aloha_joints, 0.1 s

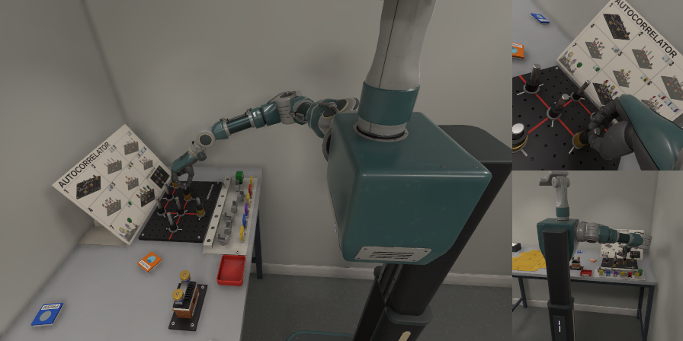R joints 54 70 -69 82 84 -35 -5, 588 -389 83, 5 3 -100, 97 25 5, 4, tips 15 36 124, 24 55 125, 6 55 125, -10 44 56, -22 42 51. Torso joints 799. Base. Camera 207 386 698, 10 -81 -57, -99 -9 -5
[0.938, 1.213, -1.208, 1.438, 1.467, -0.612, -0.092, 0.04, 0.015, 0.036, 0.124, 0.024, 0.055, 0.125, 0.006, 0.055, 0.125, -0.010, 0.044, 0.056, -0.022, 0.042, 0.051, 0.799, 0.000, 0.000, 0.000]

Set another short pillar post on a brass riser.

[0.937, 1.212, -1.209, 1.435, 1.463, -0.611, -0.087, 0.00, 0.015, 0.038, 0.123, 0.024, 0.054, 0.125, 0.006, 0.054, 0.125, -0.010, 0.044, 0.056, -0.022, 0.042, 0.052, 0.799, 0.000, 0.000, 0.000]
